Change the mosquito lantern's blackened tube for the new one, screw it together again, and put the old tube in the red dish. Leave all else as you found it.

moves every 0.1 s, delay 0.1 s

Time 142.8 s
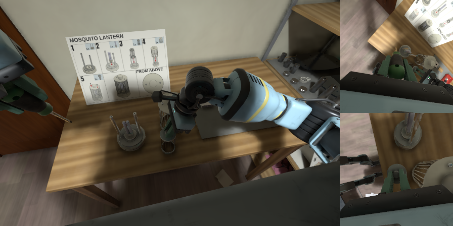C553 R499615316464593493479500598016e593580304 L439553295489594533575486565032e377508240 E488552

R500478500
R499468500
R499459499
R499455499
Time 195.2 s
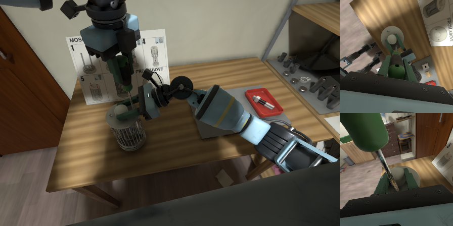C553 R459600325407531481480500598040e576597297 L472565329499600501560500580032e420501273 E488552

L500504500499553500500
L500504499500555499500e491512504
L499504499500555499500e491511503
L500504500499555499500e492512503
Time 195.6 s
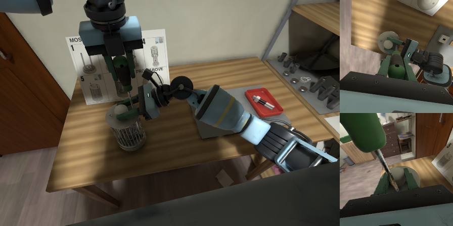C553 R459600325407531481480500598040e576596297 L472565328500600502599500511032e416505274 E488552

L500504500499555500500
L500504500499555500500
L499504500499555499500
L499504500499554499500
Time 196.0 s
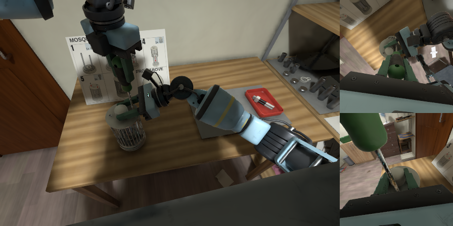C553 R459600325407531481480500598040e576596297 L471565328501600502575501434032e414511276 E488552

L499504500499555499500e496510503
L500504501499555500500
L500504501499555500500
L500504501499555500500
